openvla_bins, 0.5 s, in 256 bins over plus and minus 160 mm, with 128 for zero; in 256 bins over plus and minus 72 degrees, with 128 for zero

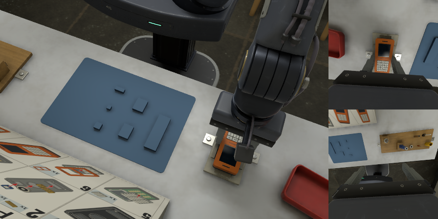R -320 -259 499, -3 50 87, -91 -36 18, 110. L 136 64 610, -2 50 86, -92 -35 18, 47. Camera 1386, 3 -50 -87

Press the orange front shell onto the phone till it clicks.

128 128 128 128 128 128 255 128 129 130 128 128 128 144
